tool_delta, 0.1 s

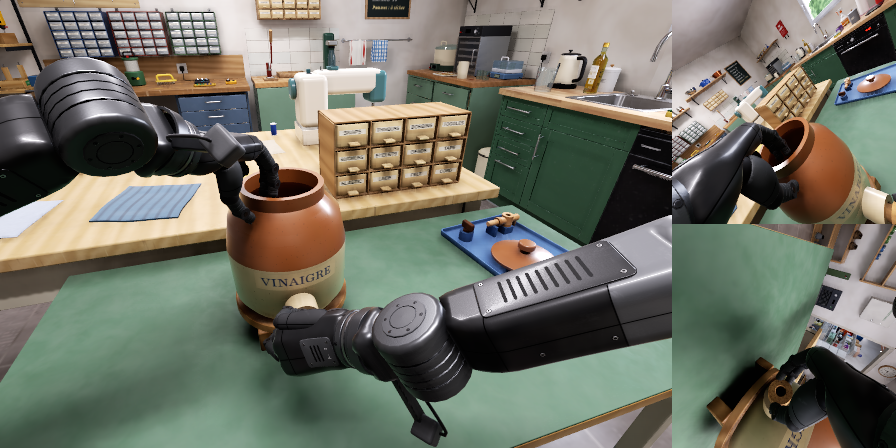R -47 367 340, -16 43 89, -92 26 -29, 31, tips 15 24 124, 24 69 125, 7 70 125, -10 42 56, -22 42 51. L -112 206 421, 14 94 32, -38 35 -86, 36, tips 15 -21 124, 24 -72 125, 7 -73 125, -10 -40 66, -21 -39 59. Base. Camera 469, 0 50 87, 100 1 0

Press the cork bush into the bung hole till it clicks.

R499499502501500500485t499505499i499497500m500498500r500500500l500500500 L500500500500500500491t500495500i500505500m500505500r500499500l500500499 B500500500
